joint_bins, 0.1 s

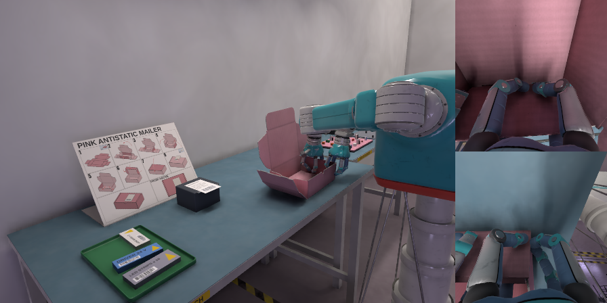R joints 48 41 -58 117 60 -86 -60, 378 -125 828, 7 18 -98, -73 68 7, 8, tips 0 -15 118, 5 0 116, 0 6 117, -12 0 117. L joints 84 -4 -81 47 -99 70 114, 483 -121 828, 10 -11 -99, 69 73 -1, 11, tips 0 12 118, 13 0 119, 0 -13 119, -12 0 118. Torso joints 441. Base. Camera -168 1027 1282, 69 -67 -27, -71 -71 -5

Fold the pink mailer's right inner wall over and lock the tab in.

133 123 124 125 127 119 132 0 128 128 128 128 128 128 128 128 128 128 128 128 126 132 129 134 128 125 128 0 128 128 128 128 128 128 128 128 128 128 128 128 128 128 128 128
